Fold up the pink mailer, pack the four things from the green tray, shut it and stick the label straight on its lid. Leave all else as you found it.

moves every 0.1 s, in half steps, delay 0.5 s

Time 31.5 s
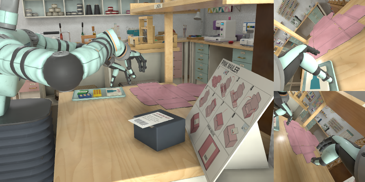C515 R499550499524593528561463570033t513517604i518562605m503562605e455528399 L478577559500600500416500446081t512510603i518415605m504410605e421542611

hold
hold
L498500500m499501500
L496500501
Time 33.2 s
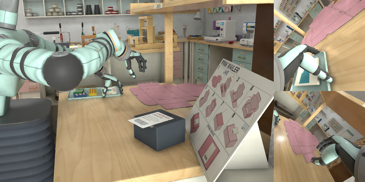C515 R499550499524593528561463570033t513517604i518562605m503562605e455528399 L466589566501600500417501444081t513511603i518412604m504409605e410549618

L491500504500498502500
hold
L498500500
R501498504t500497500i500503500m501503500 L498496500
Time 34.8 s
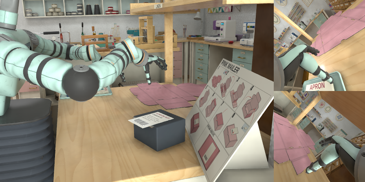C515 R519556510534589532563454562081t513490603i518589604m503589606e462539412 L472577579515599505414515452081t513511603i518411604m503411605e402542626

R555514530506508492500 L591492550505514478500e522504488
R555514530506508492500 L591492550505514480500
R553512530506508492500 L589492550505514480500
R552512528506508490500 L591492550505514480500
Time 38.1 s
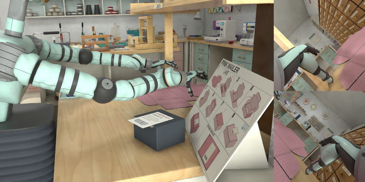C515 R566575535556575536563434541081t513489603i518588605m503589606e467557465 L544575618566575504425567496081t513511603i518411604m503410605e424546612

L495496497
hold
hold
hold
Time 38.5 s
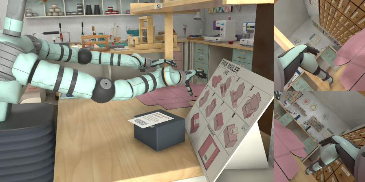C515 R565574535556575536563433541081t513489603i518588605m503589606e467557465 L543574617567574504426567496081t513511603i518411604m503410605e424546612

hold
hold
hold
hold
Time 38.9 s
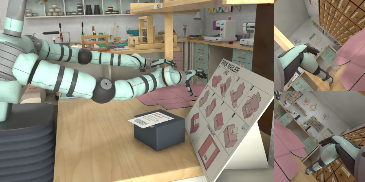C515 R565574535556575536563433541081t513489603i518588605m503589606e467557465 L543574617567574504426567496081t513511603i518411604m503410605e424546612

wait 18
R499514502497500505500 L500514494498500507500
R501530504493500512500 L503532495498500515500
R502530501494500510500 L501530498499500513500
R500522498497500505500 L500520498501500506500
R493516498 L497516497501500504500
R491512496 L493512496
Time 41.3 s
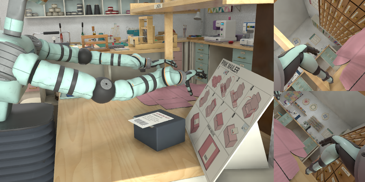C515 R565574535556575536563434541081t513489603i518588605m503589606e467557465 L543575617566575503425566496081t513511603i518411604m503410605e424546612

R491508496 L493510496
Rt501499500
Lt501504499
Rt501497499
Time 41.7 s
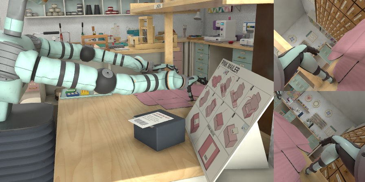C515 R567582536551579533567439543081t513489603i518588605m503589606e468551471 L545582617561580503421561496081t513511603i518411604m503410605e429542608

R494506500500500500500t501496499 L497508497t501506498
R486508501t502495499 L494510491t502507498
R479506499500500500500t502494498 L489508488
R478506493t505491498 L486506485t505511497
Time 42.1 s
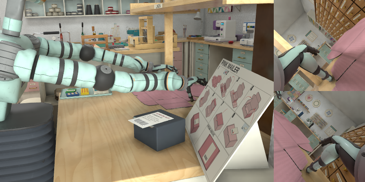C515 R566582536551580533567439543081t512492604i518588605m503589606e467549473 L544582617560580503420560496081t512507604i518411604m503410605e430541606

R479504489500502500500t505489497 L486504485500502500500t506514496
R478504485500504500500t505487496 L486504485t507515495
R477504481500504500500t504486495 L485506483500502500500t507516495
R476504479500504502500t503486495 L485506483498504500500t507515495
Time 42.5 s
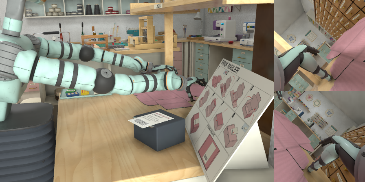C515 R565583537550580533567440544080t509496605i518588605m503589606e467551472 L543583616559581503420559496080t509503605i518411604m503410605e429542608

R479506481500504502500t502486495 L487506483498504500500t507515494
R481506480500504500500t503488495e490524478 L487508483500502502500t507515494
R481506482498504500500t501488495 L488508484500502502500t508514494
R487506489t500489495 L491508490
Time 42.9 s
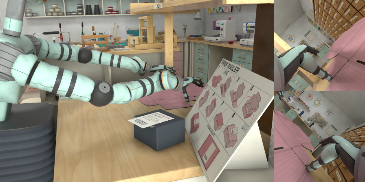C515 R560583534550581531568441543081t513495605i518588605m503589606e466560465 L541583613559581502419559497081t510506604i518411604m503410605e425545612

L497508495
Rt499491496 Lt507510496
Rt498491496
R499506494t498492496
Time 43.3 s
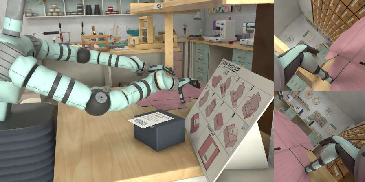C515 R556582531549582530570442542081t516490603i518588605m503589606e463567460 L538583610557582501418557499081t512511603i518411604m503410605e422545614

Lt508509496 B493493497
Rt498492497 B483482491
Rt496490496 B473473486
Rt494490496 Lt515511496 B467467483
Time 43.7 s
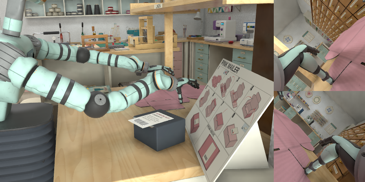C515 R555582530549582529571443542081t515488603i518588605m503589606e463568458 L537583610556583500417556500081t512512603i518411604m503410605e422545615

R501506487 Lt515508497 B467465483
Rt493491496 Lt513505498 B472470486
R502508501500500498500t494492496 Lt511501500 B480480490
Rt494493497 Lt509499501 B491491495
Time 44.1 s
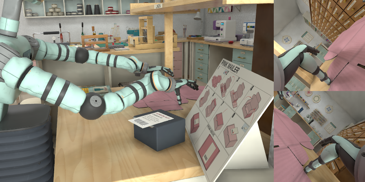C515 R551583522549582528572443541081t517490604i518588605m503589606e460568452 L535583602556583499417556501081t507511602i518411604m503410605e420544610

Rt495494497 Lt506497501
Rt496496498 Lt504496501
Rt499498499 Lt503494502
Rt501500500 Lt500493503
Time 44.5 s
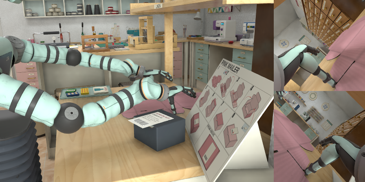C515 R542582493551582527573443536081t514487602i518588605m503589606e447568431 L530582574556583497417556505081t517519600i518411604m503410605e416545589

Rt502500500 Lt498493503
Rt502501500 Lt497491503
R503508497t502502501 Lt497490503
Rt502502501 Lt496489504
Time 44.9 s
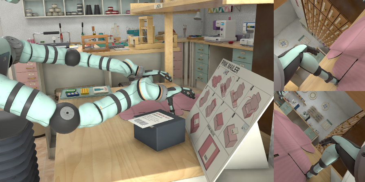C515 R542582492551582526574443537081t508484601i518588605m503589606e445568427 L529582573555583496417556505081t522518600i518411604m503410605e415544586

Rt503503502 Lt493490503
R502500500500500500500t503504502 L500500500500500500500t493492502
Rt503505502 Lt493494501
R500500500t503505502e509486485 Lt495498500
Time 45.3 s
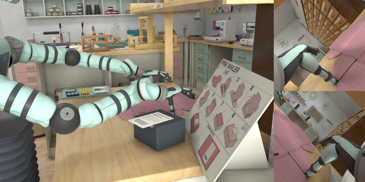C515 R542583492550582526574443537081t510485601i518588605m503589606e445568427 L529582572555583496417555505081t520516601i518411604m503410605e415544586

Rt503505502e518470471 Lt499503499
Re522460472 Lt500505499
Rt504504501e521456476 Lt501505499
Re520452483 Lt501504499
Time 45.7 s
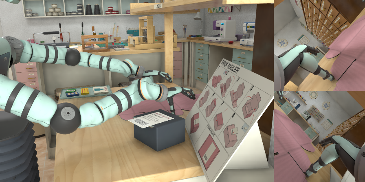C515 R542583492549583525574445537081t511486602i518588605m503589606e446568427 L529583572554584496416554505081t514506605i518411604m503410605e415544587

Re520450489 Lt501503499
Rt501500500e519450493
Rt500499500e516450500 Lt501502499
Re512460505 Lt502502499
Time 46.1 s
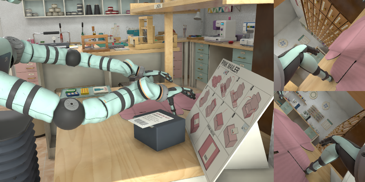C515 R542583492550583525574444537081t513490603i518588605m503589606e449562422 L530583573555583496417555505081t511508604i518411604m503410605e415545587

Rt499498499 Lt502503499
Rt499498499
hold
Rt498498499
